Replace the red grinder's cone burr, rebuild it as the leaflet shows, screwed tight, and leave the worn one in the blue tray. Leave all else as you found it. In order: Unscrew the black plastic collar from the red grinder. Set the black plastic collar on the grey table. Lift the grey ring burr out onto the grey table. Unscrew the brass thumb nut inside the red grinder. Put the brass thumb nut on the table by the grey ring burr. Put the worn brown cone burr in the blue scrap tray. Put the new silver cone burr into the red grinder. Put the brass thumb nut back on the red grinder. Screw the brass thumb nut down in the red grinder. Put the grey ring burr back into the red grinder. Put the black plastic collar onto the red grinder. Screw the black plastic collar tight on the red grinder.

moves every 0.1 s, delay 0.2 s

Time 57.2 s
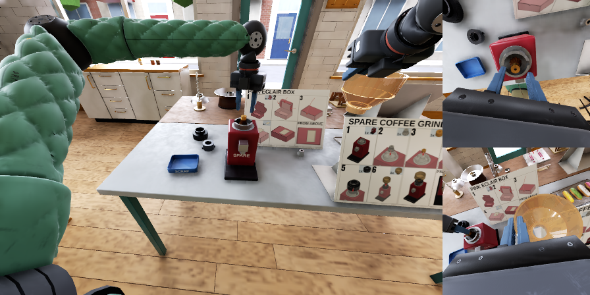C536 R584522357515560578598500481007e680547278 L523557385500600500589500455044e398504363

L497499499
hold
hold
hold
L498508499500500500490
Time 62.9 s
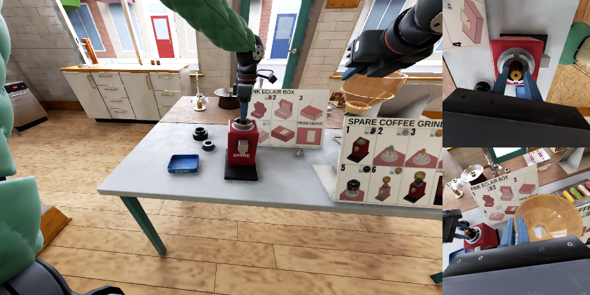C536 R584522357515560578598500481007e680547279 L522565386500600500473500404032e426450327

L497499500500550500500
L497499501500554500500
L500499499500555500500e484533528
L500498498500556500500
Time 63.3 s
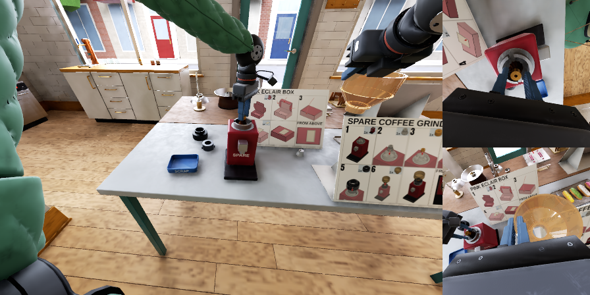C536 R584522358515560578598500481007e679547279 L522565386500600500436500423032e415459336

L500498498500555500500e489530523
L499499499500554500500
L499499499500554500500e492528520
L498500499500555500500e493528519
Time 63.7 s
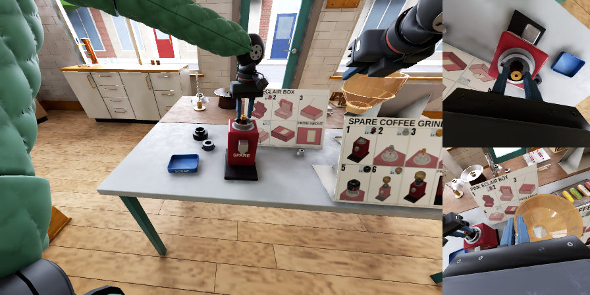C536 R584522357515560578598500481007e680547278 L522565385500600500400500492032e408471345

L498499499500556500500
L499499499500555500500e495528518
L499499499500555500500e497526516
L499499499500555500500e498525515
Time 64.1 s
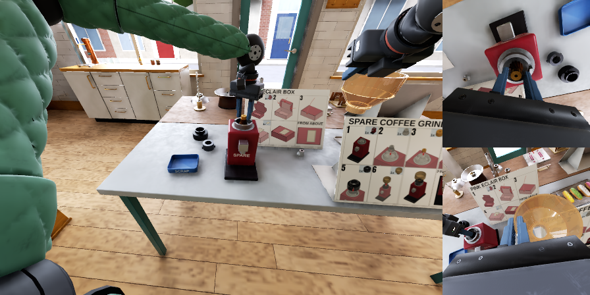C536 R584522357515560578598500481007e680547278 L522565385500600500423500564032e403482352

L499499499500555500500e498526515
L499498500500557500500e498526515
L499499499500556500500e500524514
L499499499500555500500
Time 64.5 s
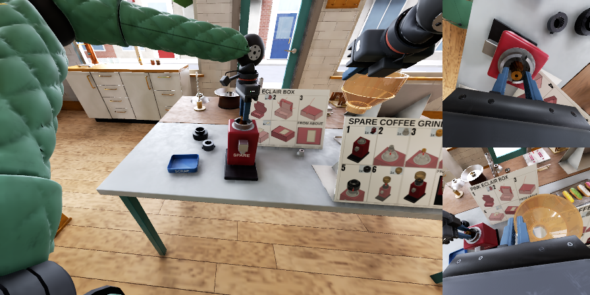C536 R584522357515560578598500481007e680547278 L522565385500600500491500600032e400491356

L499499499500556500500e500523512
L499499499500555500500
L499499499500554500500e501519509
L498499499500556500500
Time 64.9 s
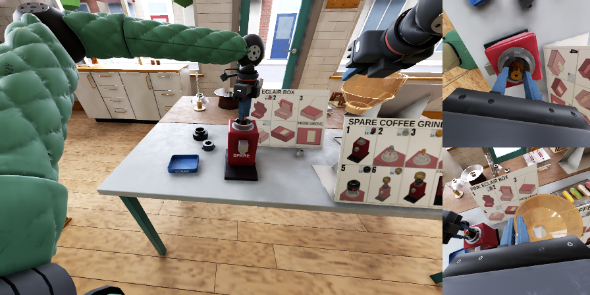C536 R584523357515560578598500481007e680547278 L523565385500600500565500576032e399500361

L498498499500555500500e501520509
L499499499500555500500e502520509
L499499499500555499500
L499499499500555499500e503521509
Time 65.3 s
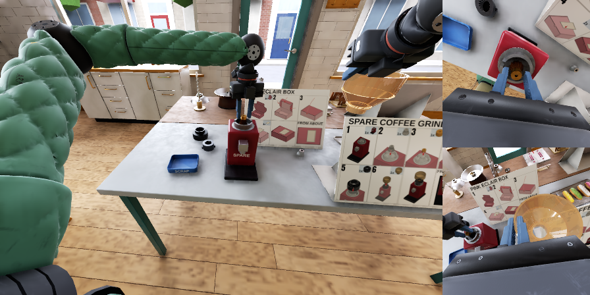C536 R584522357515560578598500481007e680547278 L522565385500600500600500509032e398507364

L499499499500556500500e503518508
L499498499500554500500
L499499499500541500500e504514506
hold
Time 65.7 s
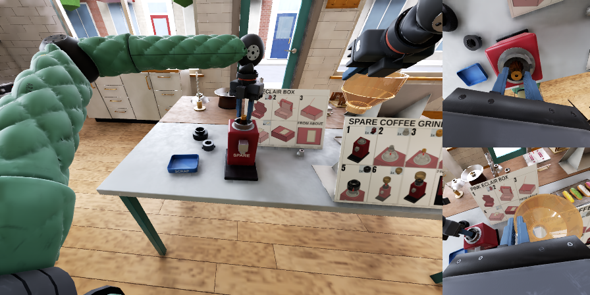C536 R584522357515560578598500481007e680547278 L522565385500600500577500436032e398513366

L499499499500504500500
hold
hold
L499498499500500500468
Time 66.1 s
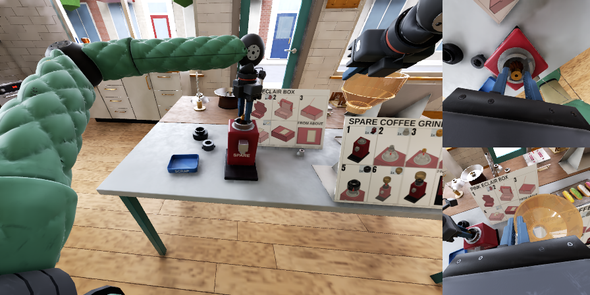C536 R584522357515560578598500481007e680547278 L522565385500600500549500413032e398516367

hold
hold
hold
L499499499501499499500
L499499499501484499500
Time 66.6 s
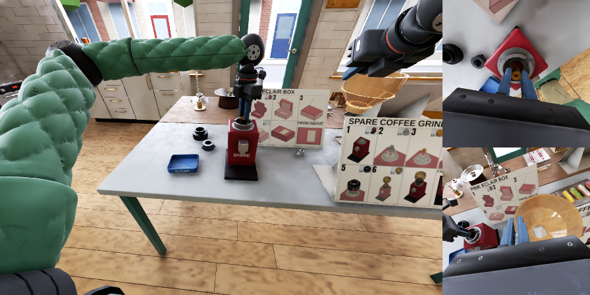C536 R584522357515560578598500481007e680547278 L523565385500600500549500413020e398516367

L499499499500463500500e503494499
L499499499500449500500
L499499499500445500500e504487497
L499499499500445500500
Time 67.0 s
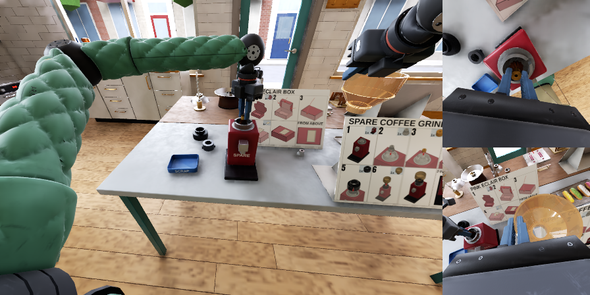C536 R584522357515560578598500481007e680547278 L523565385500600500568500427019e398514366

L499499499500444500500e504485496
L499499499500444500500
L499499499500445500500e505485495
L499499499500444500500
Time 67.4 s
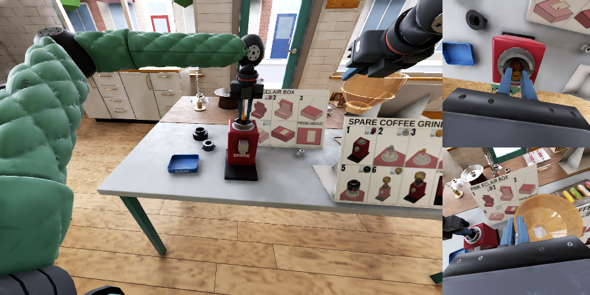C536 R584522357515560578598500481007e680547278 L523565386500600500600500496019e398508364

L499499499500444500500e505485495
L499499499500443500500e506484495
L499499499500444500500e506483494
L499499499500444500500e507484494
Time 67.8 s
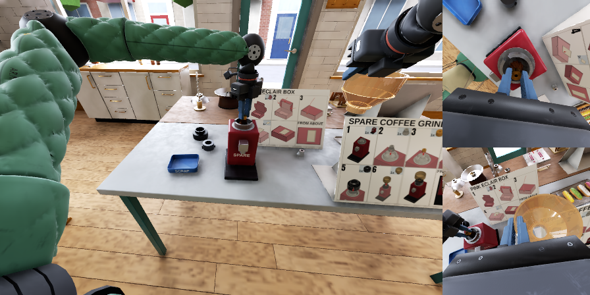C536 R584522357515560578598500481007e680547278 L523565386500600500574500567019e399501361

L499499499500445500500e507484494
L499499499500445500500e508483493
L499499499500445500500
L499499499500445500500e510482492
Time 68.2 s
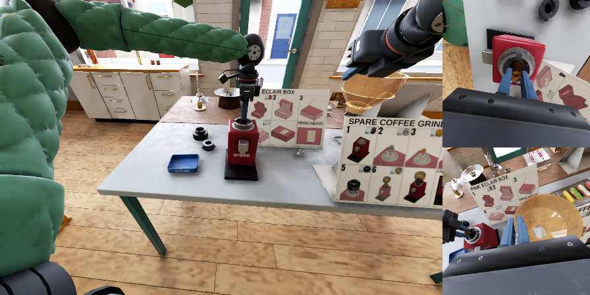C536 R584522357515560578598500481007e680547278 L523565386500600500504500600019e400493357

L499499499500445500500
L499499499500445500500e512478490
L499498499500444500500
L499498499500445500500e515478489
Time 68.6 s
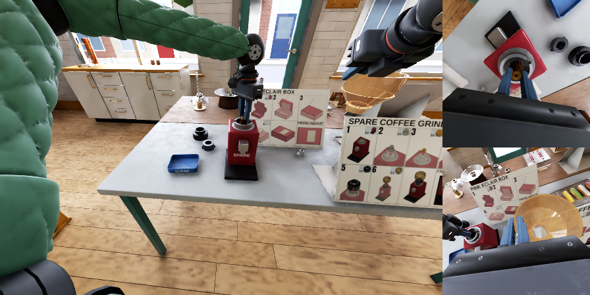C536 R584522357515560578598500481007e680547278 L523564386500600500433500574019e403484353

L499498499500445500500
L499498499500445500500e518477487
L499498499500445500500
L499498499500445500500e523475485
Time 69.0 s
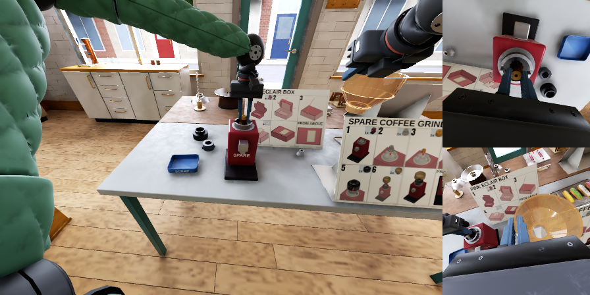C536 R584522357515560578598500481007e680547278 L523565386500600500400500504019e407474347

L499498499500444500500
L499498499500445501500e527475482
L498498499500446501500
L498498499500460500500e524483487
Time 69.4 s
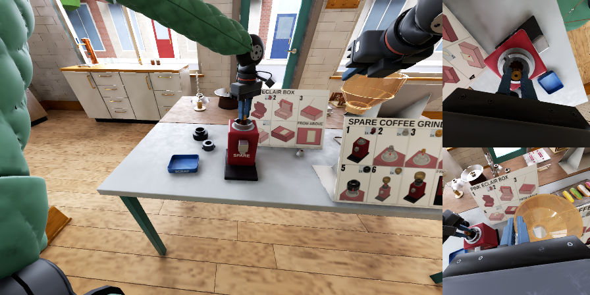C536 R584522357515560578598500481007e680547278 L523565386501600500427500432019e414463339

L498498499500481500500
hold
hold
hold
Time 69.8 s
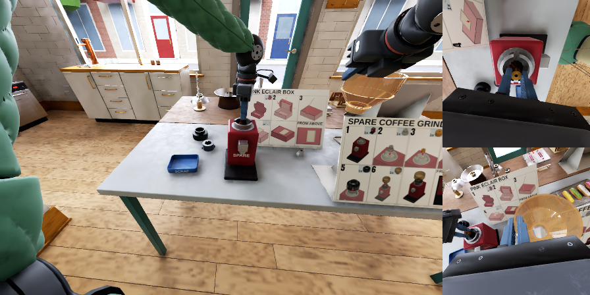C536 R584522358515560578598500481007e680547279 L522565386501600500473500404019e420454332

hold
L499498499500501500513
hold
hold
hold
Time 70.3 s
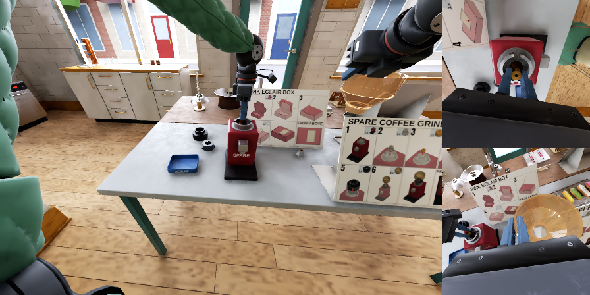C536 R584522357515560578598500481007e680547278 L522565386501600500473500404019e420454332

L499499499500506500500e497514514
L499499499500525500500e482530528
L498500500500543500500
L497500501500552500500
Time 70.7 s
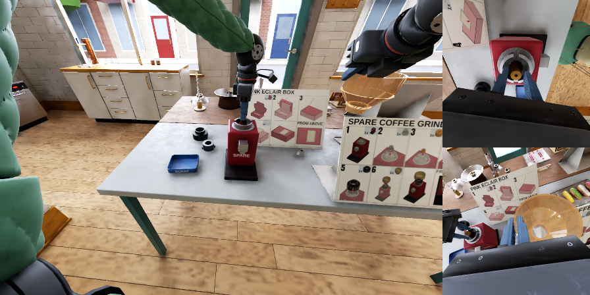C536 R584522357515560578598500481007e680547279 L522564386500600500470500404032e419455333

L499499499501554500500e486532526
L500498498500554500500e489530523
L500498497500555500500e491530522
L499499499500555500500e491530521
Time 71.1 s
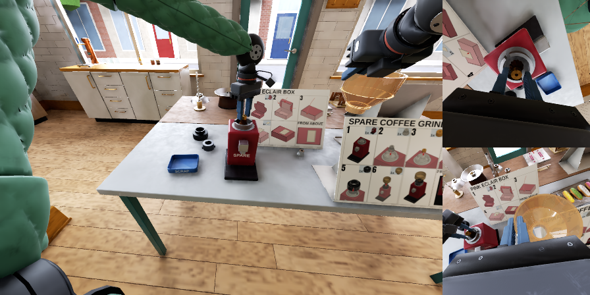C536 R584522357515560578598500481007e680547278 L522565386500600500417500444032e410468343

L498500500500556500500
L498499500500556500500e493529519
L499499499500555500500
L499498498500555500500e497525516
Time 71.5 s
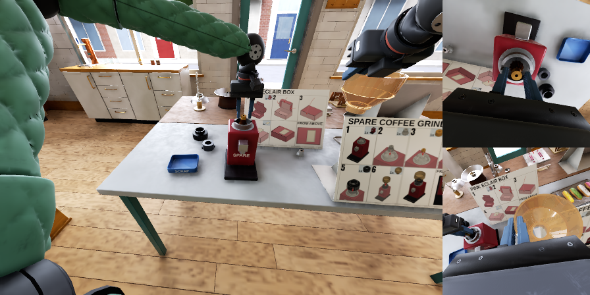C536 R584522357515560578598500481007e680547278 L522564386500600500402500519032e404479350

L499499499500555500500
L499499499500555500500e498525514
L498500500500554500500e499524513
L499499499500555500500
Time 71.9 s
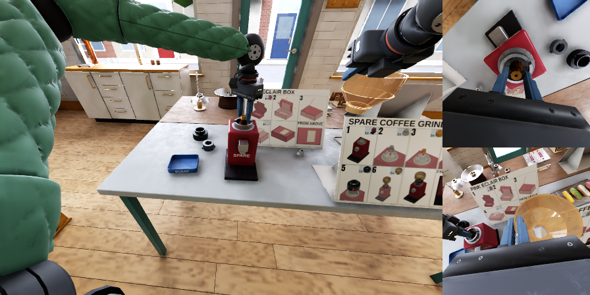C536 R584522357515560578598500481007e680547278 L523564385500600500445500583032e401489356

L499499499500556500500e501523513
L499499499500556500500
L499498499500555500500e501521511
L499499499500556500500e501522511
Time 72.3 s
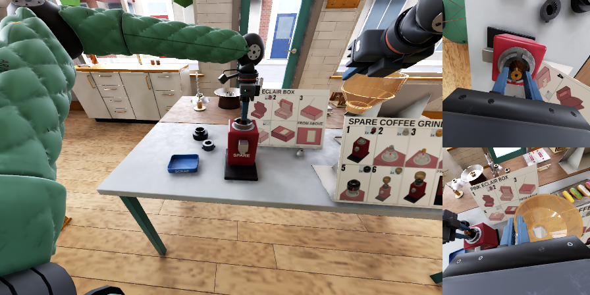C536 R584522357515560578598500481007e680547278 L522565385500600500519500598032e399498360

L499499499500556500500
L498499499500555500500e502520509
L499499499500556500500
L499498499500556500500e503518508
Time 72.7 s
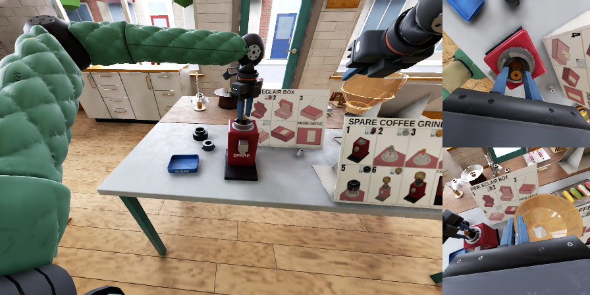C536 R584522357515560578598500481007e680547278 L522564385500600500582500557032e398505363

L499499499500555500500
L499499499500556499500e502519508
L499500499500556499500
L498499499500556500500e503517507
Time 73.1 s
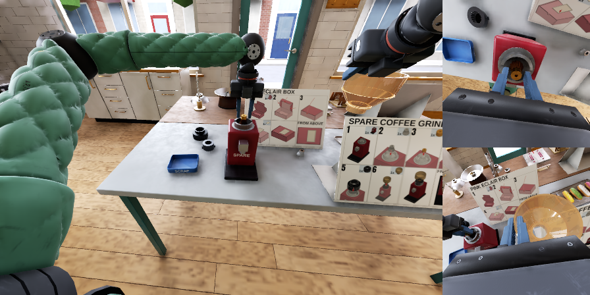C536 R584522357515560578598500481007e680547278 L522564385500600500598500482032e398512365

L499499499500551500500
L499498499500530500500
L499499499500512500500
hold
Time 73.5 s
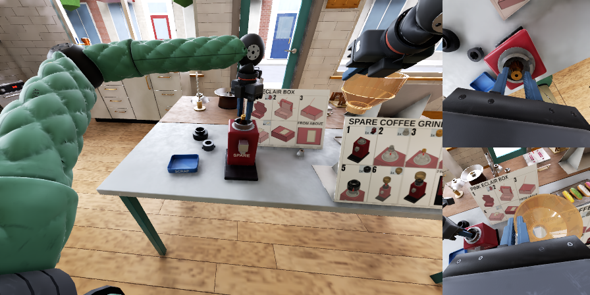C536 R584522357515560578598500481007e680547278 L522564385500600500558500419032e398518367

hold
L499498499500500499468
hold
hold
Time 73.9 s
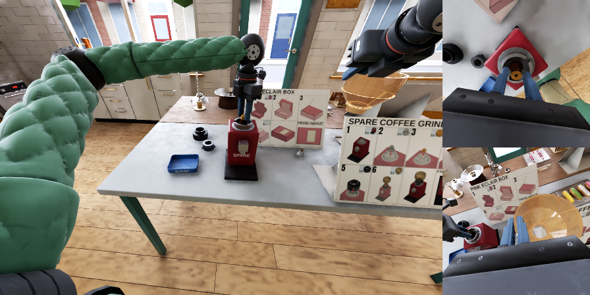C536 R584522357515560578598500481007e680547278 L522565385500600500549500413032e398519368

hold
hold
hold
L499499499500495500500
L499499499500476500500e503494499
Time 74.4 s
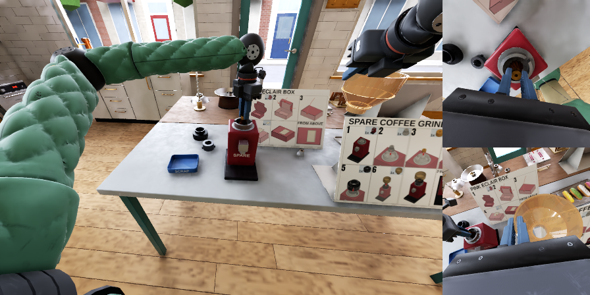C536 R584522357515560578598500481007e680547278 L523564385500600500549499413019e398519368

L499499499500457500500
L499499499500446500500e503487497
L499499499500444500500
L499499499500445500500e505487497
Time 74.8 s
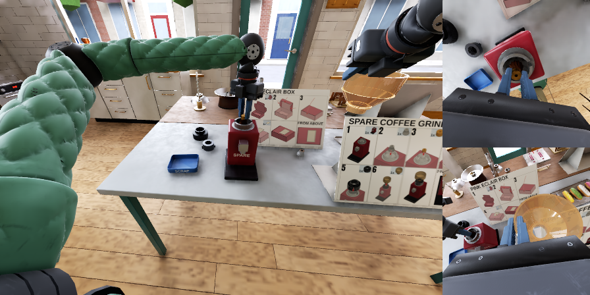C536 R584522357515560578598500481007e680547278 L523564385501600500580499440019e398516367

L499499499500446500500
L499499499500445500500e505486496
L499499499500444500500
L499499499500444500500e506483495
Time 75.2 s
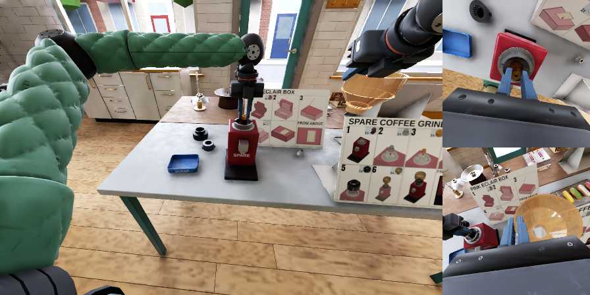C536 R584522357515560578598500481007e680547278 L523564386501600500599499513019e398510365

L499499499499445500500
L499499499499445500500e506485495
L499499499500444500500
L499499499500445500500e507484495
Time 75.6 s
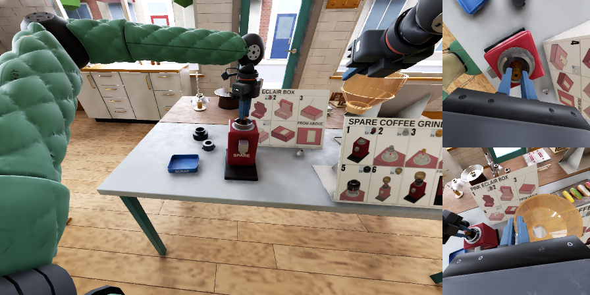C536 R584522357515560578598500481007e680547278 L523564386500600500560500580019e398503362

L499499499500446500500
L499499499500444500500e508482493
L499498499500444500500
L499498499500444500500e510481492
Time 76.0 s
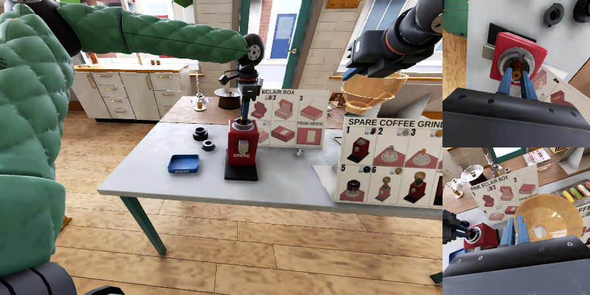C536 R584522357515560578598500481007e680547278 L523565386500600500487500599019e399495359

L499498499500445500500e510480492
L499498499500444500500e512479491
L499498499500445500500e512481491
L499498499500444500500e513480490
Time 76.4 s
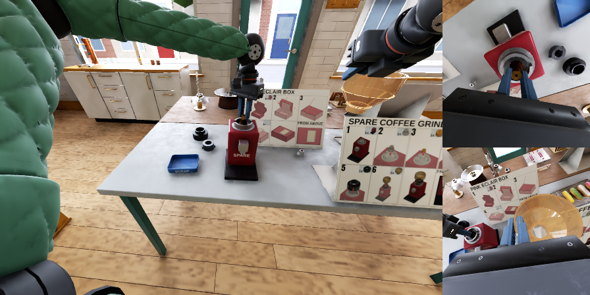C536 R584522357515560578598500481007e680547278 L523564386500600500420500561019e402486354

L499498499500445500500e514479490
L499498499500444500500e516478489
L499498499500445500500e517477487
L499498499500445500500
